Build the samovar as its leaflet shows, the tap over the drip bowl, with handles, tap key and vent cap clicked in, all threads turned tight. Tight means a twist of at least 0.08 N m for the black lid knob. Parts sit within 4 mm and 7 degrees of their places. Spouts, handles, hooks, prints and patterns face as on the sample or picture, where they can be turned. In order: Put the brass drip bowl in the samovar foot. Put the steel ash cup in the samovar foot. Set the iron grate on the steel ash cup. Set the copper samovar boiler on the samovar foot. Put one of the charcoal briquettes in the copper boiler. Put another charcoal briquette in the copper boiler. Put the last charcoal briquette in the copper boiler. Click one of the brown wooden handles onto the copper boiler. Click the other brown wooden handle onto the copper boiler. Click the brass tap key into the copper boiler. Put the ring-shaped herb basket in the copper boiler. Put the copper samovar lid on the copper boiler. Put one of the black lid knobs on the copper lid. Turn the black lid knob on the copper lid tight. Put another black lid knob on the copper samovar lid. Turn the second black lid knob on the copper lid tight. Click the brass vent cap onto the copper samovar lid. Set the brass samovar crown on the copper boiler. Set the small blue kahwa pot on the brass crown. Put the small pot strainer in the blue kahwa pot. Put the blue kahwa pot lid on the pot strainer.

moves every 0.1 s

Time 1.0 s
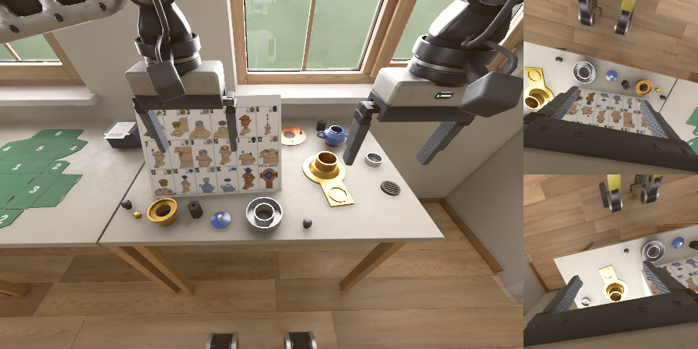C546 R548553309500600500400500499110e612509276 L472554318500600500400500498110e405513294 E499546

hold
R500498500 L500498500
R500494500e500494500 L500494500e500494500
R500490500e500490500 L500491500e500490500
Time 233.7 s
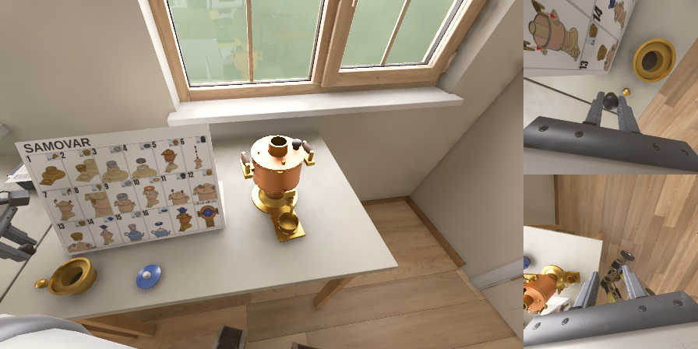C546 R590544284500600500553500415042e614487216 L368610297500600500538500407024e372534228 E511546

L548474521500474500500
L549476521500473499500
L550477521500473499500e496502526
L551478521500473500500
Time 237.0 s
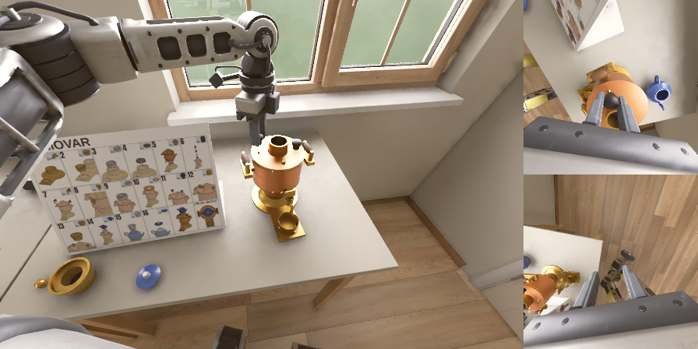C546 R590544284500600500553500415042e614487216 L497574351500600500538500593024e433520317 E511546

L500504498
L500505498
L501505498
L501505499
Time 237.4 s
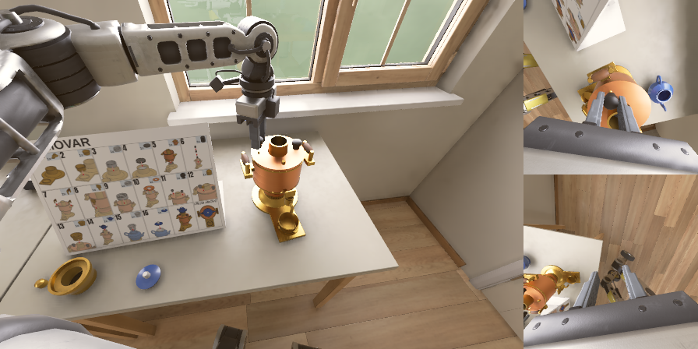C546 R590544284500600500553500415042e614487216 L497576350500600500538500593024e432520317 E511546

L500505500
L500505500
L500505500
L500505500
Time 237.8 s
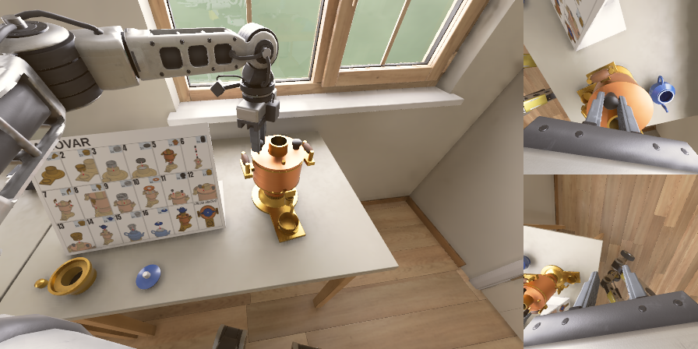C546 R590544284500600500553500415042e614487216 L497579350500600500538500593024e433522317 E511546

L500505500
L500505500
L500505500
L500505500
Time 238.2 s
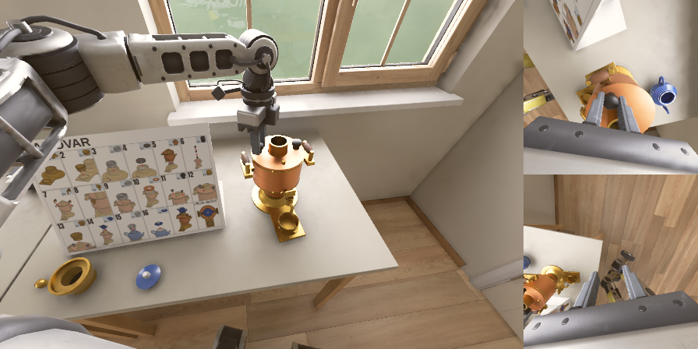C546 R590544284500600500553500415042e614487216 L497581350500600500538500593024e433523317 E511546

L500504500
hold
hold
L500500500
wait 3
L500501500
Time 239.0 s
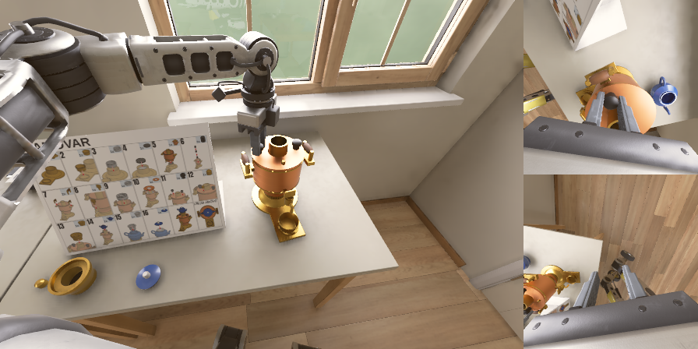C546 R590544284500600500553500415042e614487216 L497581350500600499538500593024e433523317 E511546

L500501500500503500500
L500502500500522500500
L500502500500542499500
L500502500500552499500
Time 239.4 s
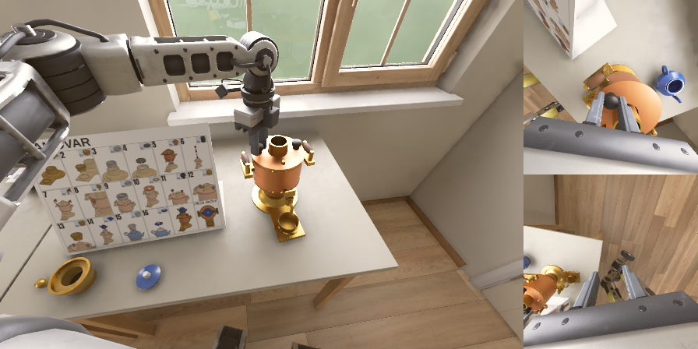C546 R590544284500600500553500415042e614487216 L497581350500600499564501576024e433523317 E511546

L500502500501554500500
L500502500501554500500
L500502500500554499500
L500502500500554499500
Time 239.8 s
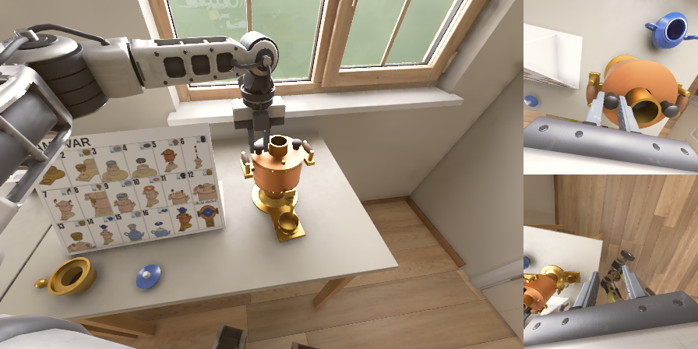C546 R590544284500600500553500415042e614487216 L497581350500600500600500507024e433525317 E511546

L500502500500554499500
L500502500500555499500
L500502500500555499500
L500502500500554499500
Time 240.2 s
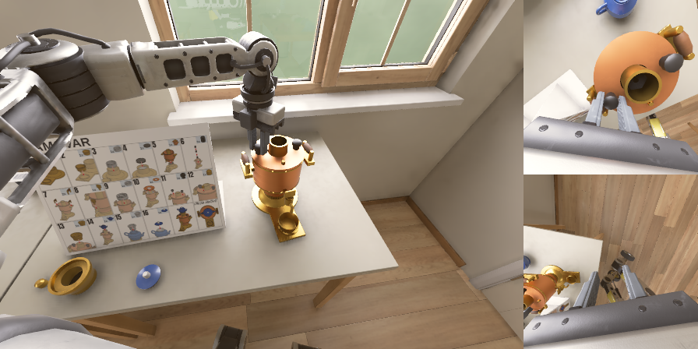C546 R590544284500600500553500415042e614487216 L497581350500600500581500441024e432526317 E511546

L500502500500554499500
L500502500500554499500
L500502500500554500500e500499500
L500502500500554500500
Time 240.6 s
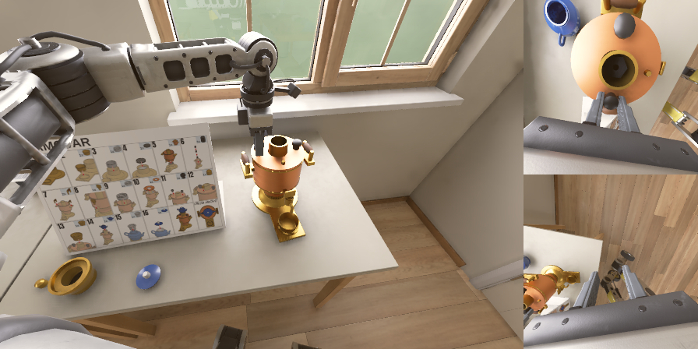C546 R590544284500600500553500415042e614487216 L497581350500600500504500400024e432526317 E511546

L500502500500554500500
L500502500500554500500
L500502500500554500500
L500502500500554500500
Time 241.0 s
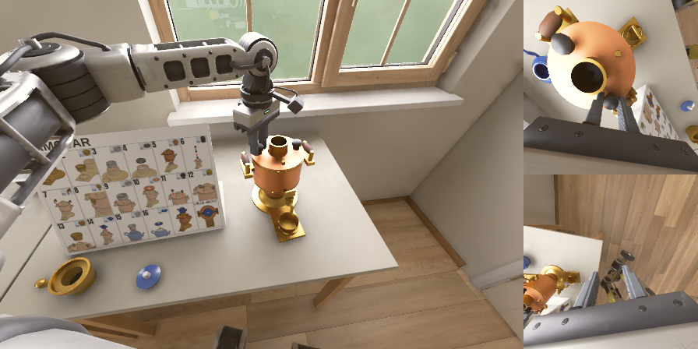C546 R590544284500600500553500415042e614487216 L497581350500600500432500427024e432527317 E511546

L500502499500555500500
L500502499500555500500
L500502500500554500500
L500502500500554500500
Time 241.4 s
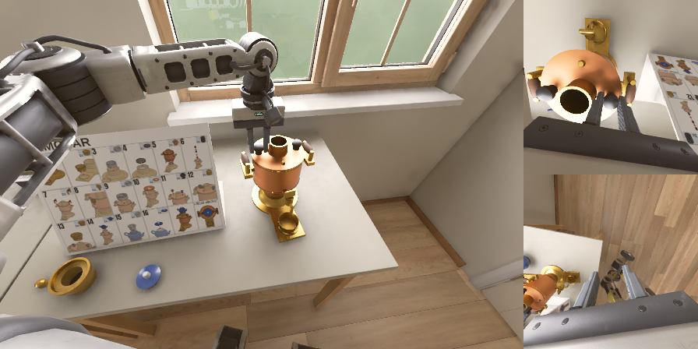C546 R590544284500600500553500415042e614487216 L497581350500600500400500498024e432528317 E511546

L500502500500554500500
L500502500500554500500
L500502500500551500500
L500502500500532500500
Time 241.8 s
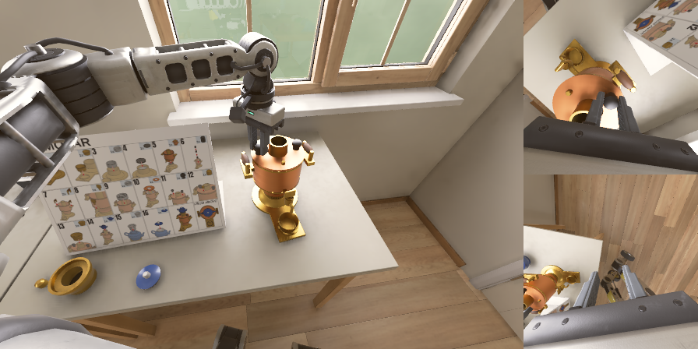C546 R590544284500600500553500415042e614487216 L497581350500600500428500569024e432528317 E511546

L500502500500512500500
hold
hold
L500500500500500500510
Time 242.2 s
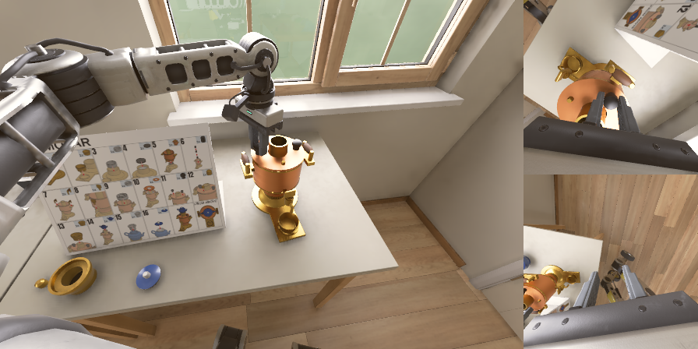C546 R590544284500600500553500415042e614487216 L497581350500600500435500576024e433528318 E511546

L500499500500500500506
hold
hold
hold
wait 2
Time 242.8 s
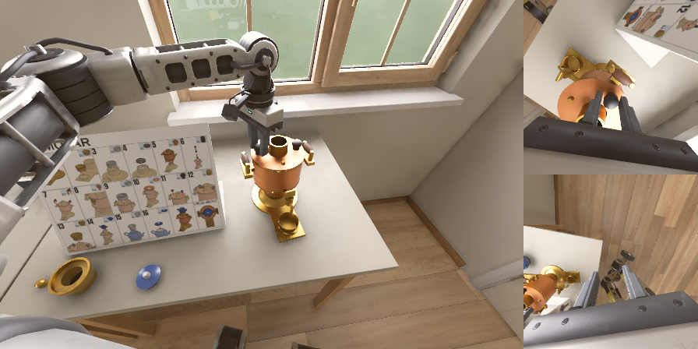C546 R590544284500600500553500415042e614487216 L497581350500600500436500576030e432528317 E511546

L500500500500479500500
L500500500500457500500e498496499
L500500500500449500500
L500500500500448500500
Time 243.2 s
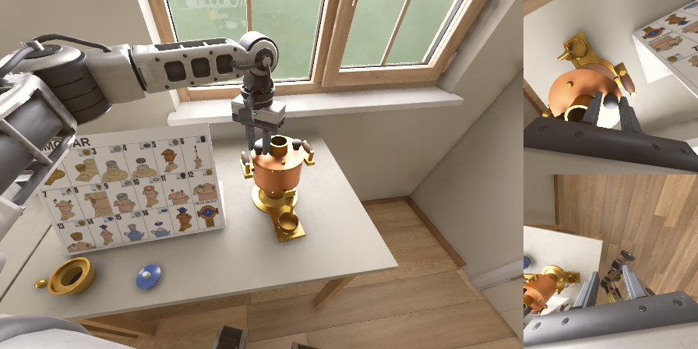C546 R590544284500600500553500415042e614487216 L497581350500600500407500536030e432527317 E511546

L500500501500448500500
L500500501500448500500
L500500500500448500500
L500500499500449500500
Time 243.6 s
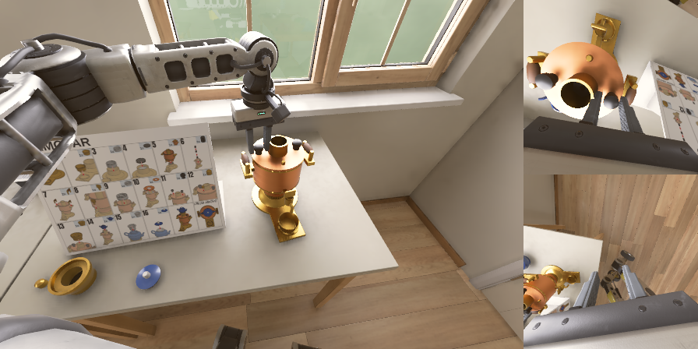C546 R590544284500600500553500415042e614487216 L497581350500600500408500460030e432527317 E511546

L500500500500449500500
L500500500500448500500
L500500500500448500500
L500500500500448500500e498495499
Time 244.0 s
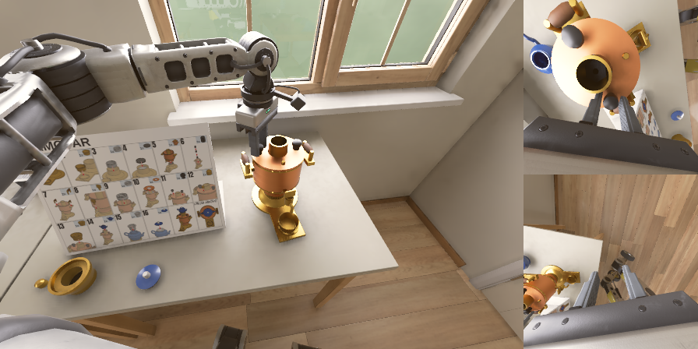C546 R590544284500600500553500415042e614487216 L497581350500600500462500408030e432527317 E511546

L500500500500448500500
L500500500500448500500
L500500500500449500500
L500500500500449500500
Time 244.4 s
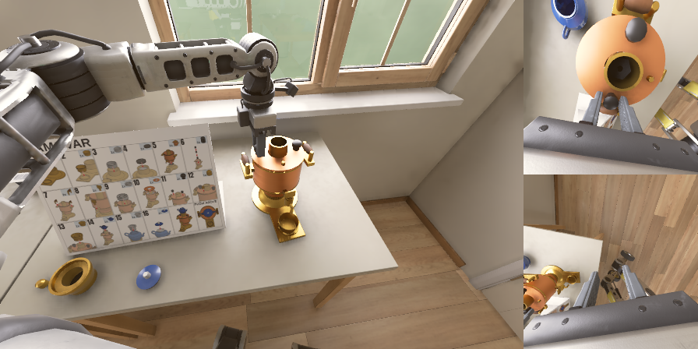C546 R590544284500600500553500415042e614487216 L497582350500600500537500407030e432526317 E511546

L500500500500448500500
L500500500500448500500
L500500500500448500500
L500500500500448500500
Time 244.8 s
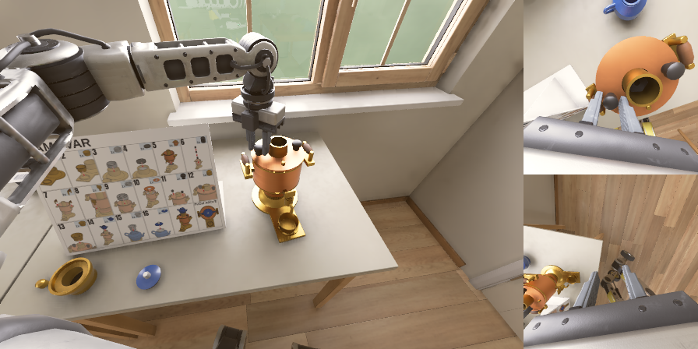C546 R590544284500600500553500415042e614487216 L497582350500600500591500459030e432526317 E511546

L500500500500448500500e499496499
L500500500500448500500
L500500500499449500500
L500500500499452500500
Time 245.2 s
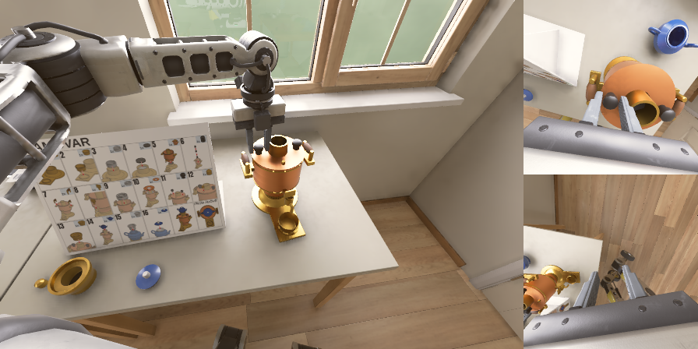C546 R590544284500600500553500415042e614487216 L497581350500600500594500535030e432524317 E511546

L500500500500470500500
L500500500500489500486
hold
hold
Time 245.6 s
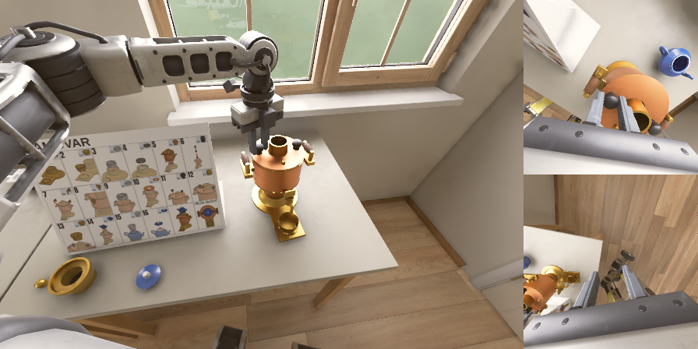C546 R590544284500600500553500415042e614487216 L497581350500600500581500559024e432524317 E511546

hold
L500500500500504500500
L500502500500522500500
L500503500500541500500
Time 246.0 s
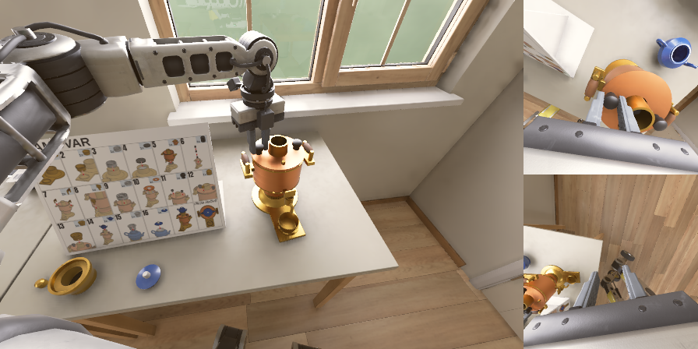C546 R590544284500600500553500415042e614487216 L497581350500600500588500547024e432524317 E511546

L500503500500550500500
L500503500500552500500
L500502500500552500500
L500502500500552500500
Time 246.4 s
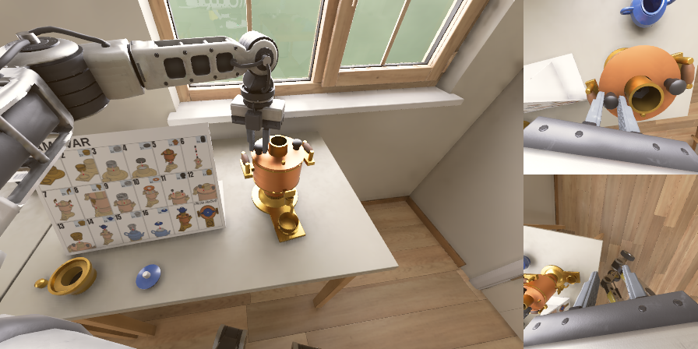C546 R590544284500600500553500415042e614487216 L497581350500600499594500465024e433525317 E511546

L500501500501553500500
L500501500501553499500e499498500
L500501500500552500500
L500500500500552500500
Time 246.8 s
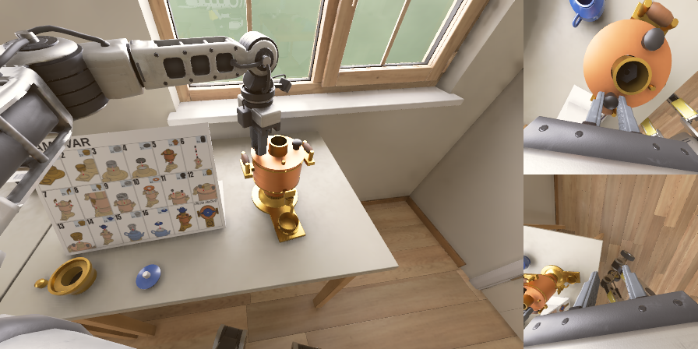C546 R590544284500600500553500415042e614487216 L497581350500600500551500414024e432525317 E511546

L500500500500552500500
L500500500500552500500
L500500500500552500500
L500500500500552500500
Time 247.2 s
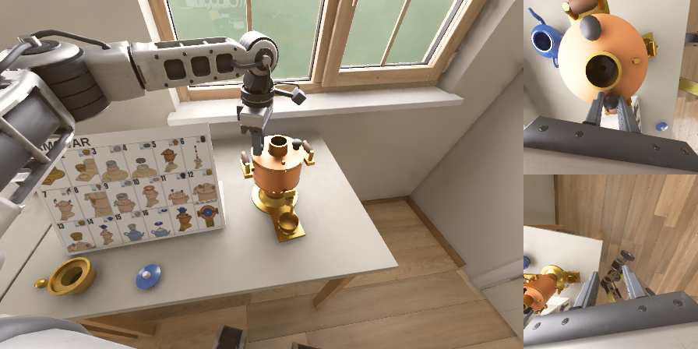C546 R590544284500600500553500415042e614487216 L497581350500600500467500406024e432526317 E511546

L500500500500552500500
L500500500500552500500
L500500500500552499500
L500500500500552499500
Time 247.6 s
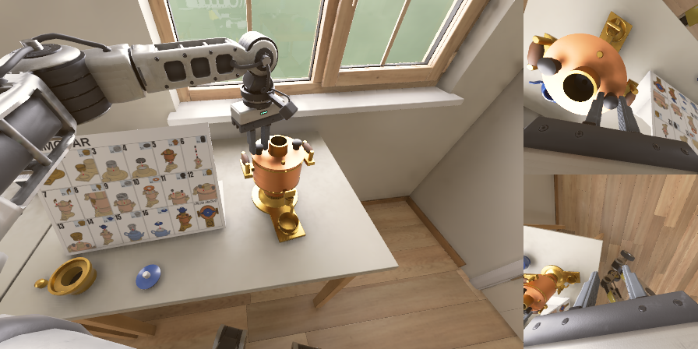C546 R590544284500600500553500415042e614487216 L497581350500600500410500456024e432527317 E511546

L500500500500552500500
L500500500500551500500
L501500500500551499500
L500500500500552499500
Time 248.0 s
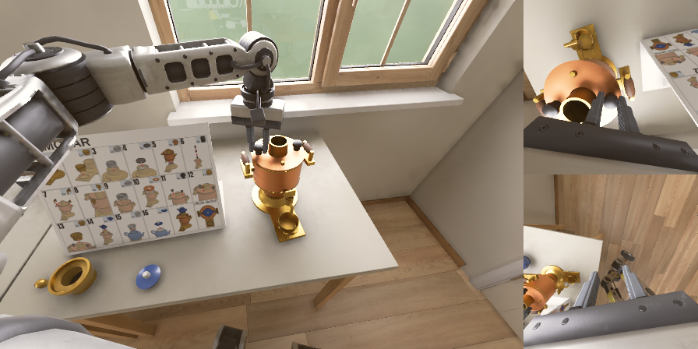C546 R590544284500600500553500415042e614487216 L497581350500600500405500531024e432528317 E511546

L500500500500552500500
L500500500500548500500e500499500
L500500500500531500500
hold
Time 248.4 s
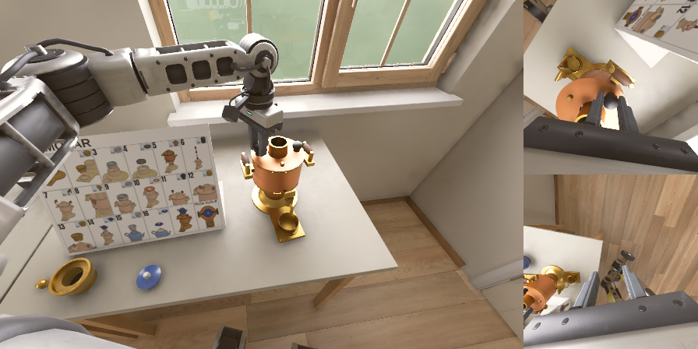C546 R590544284500600500553500415042e614487216 L497582350500600500436500577024e432528317 E511546

hold
hold
L500500500500500499510
L500500500500500499505
hold
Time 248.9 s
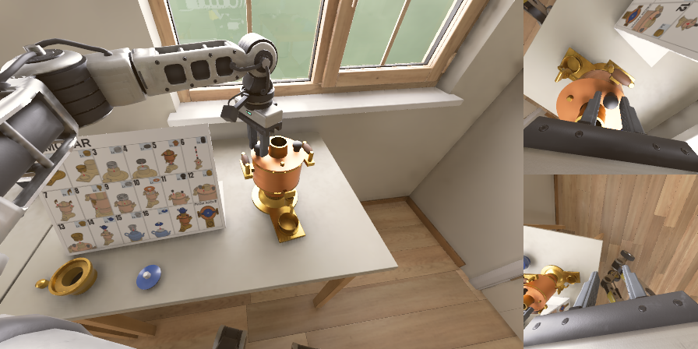C546 R590544284500600500553500415042e614487216 L497582350500600500436500577029e432528317 E511546

hold
hold
hold
L500500500500478500500
L500500500500457500500
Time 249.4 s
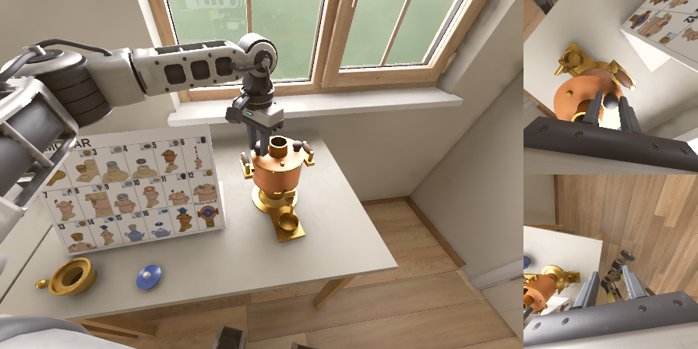C546 R590544284500600500553500415042e614487216 L497582350501600500421500561029e432528317 E511546

L500500500499449500500
L500500500499448500500
L500500500500448500500e501495500
L500500500500448501500
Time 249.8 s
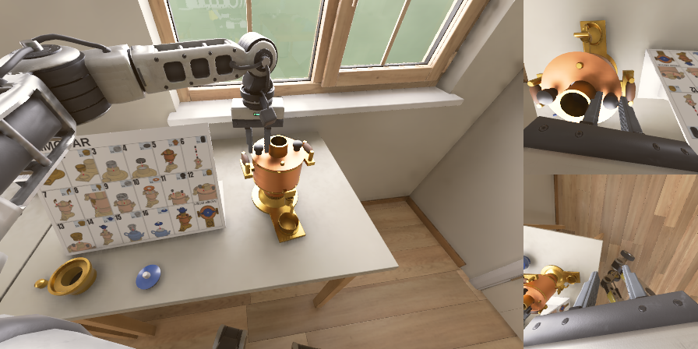C546 R590543284500600500553500415042e614487216 L497581350500600500401500489029e432527317 E511546

L500500500500448500500
L500500500500448500500
L500500500499448500500
L500500500499447500500
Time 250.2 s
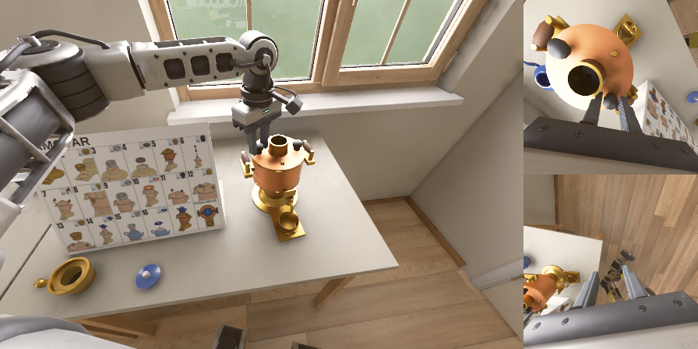C546 R590543284500600500553500415042e614487216 L497581350500600499437500422029e432526317 E511546

L500500500500447500500
L500500500500448500500
L500500500500448500500
L500500500500448500500
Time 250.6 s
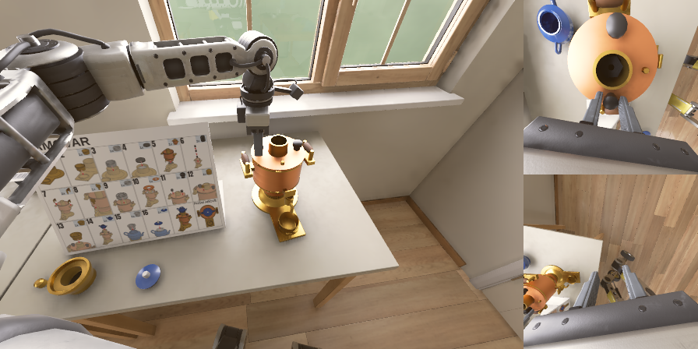C546 R590543284500600500553500415042e614487216 L497581350500600499510499401029e432526317 E511546

L500500500500448500500
L500500500500448500500
L500500500500448500500
L500500500500448500500e500496500
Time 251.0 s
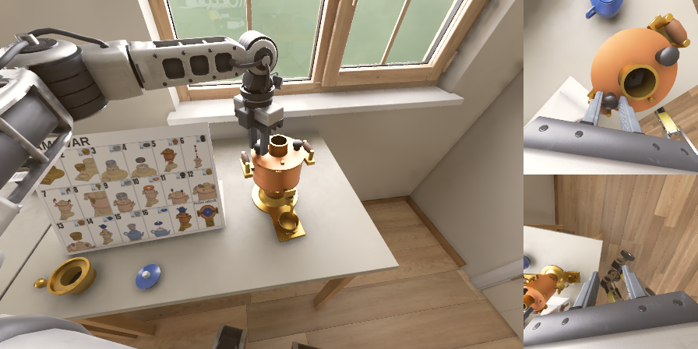C546 R590543284500600500553500415042e614487216 L497581350501600500577499436029e432526317 E511546

L500500500500448500500
L500500500500448500500
L500500500499448500500
L500499500499448500500
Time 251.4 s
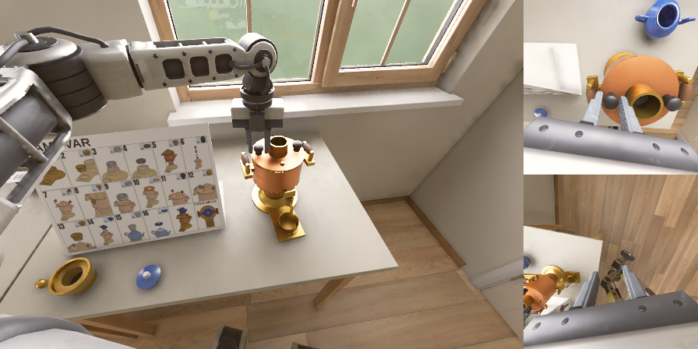C546 R590544284500600500553500415042e614487216 L497582350501600500600499508029e432525317 E511546

L500500500500448501500
L500500500500451501500
L500500500500469500500
hold
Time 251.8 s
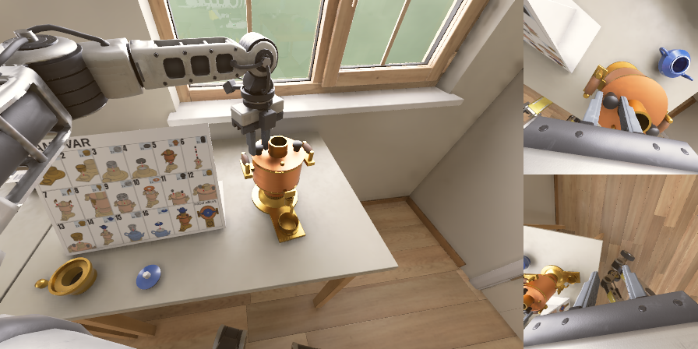C546 R590544284500600500553500415042e614487216 L497582350500600500580500561029e432525317 E511546

hold
L500500500500500500500
L500500500500500500487
hold
hold
